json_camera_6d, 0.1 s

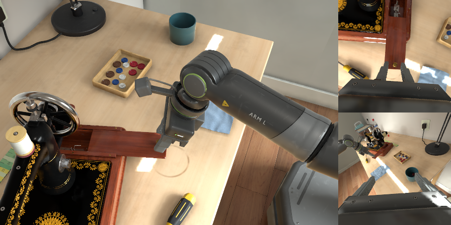R 182 -388 872, -66 75 3, -54 -50 68, 110. L -16 53 714, -36 54 76, 9 -79 61, 33. Camera 1419, 0 -63 -78
{"right": {"position": [0.182, -0.388, 0.872], "rotation": [-0.528, -0.429, -0.733, -0.539, -0.498, 0.679], "gripper": 0.110}, "left": {"position": [-0.016, 0.053, 0.714], "rotation": [-0.928, -0.288, -0.236, 0.091, -0.789, 0.607], "gripper": 0.033}}

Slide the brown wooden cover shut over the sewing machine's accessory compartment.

{"right": {"position": [0.182, -0.388, 0.872], "rotation": [-0.526, -0.430, -0.734, -0.539, -0.498, 0.679], "gripper": 0.110}, "left": {"position": [-0.017, 0.057, 0.719], "rotation": [-0.937, -0.263, -0.231, 0.073, -0.792, 0.606], "gripper": 0.033}}
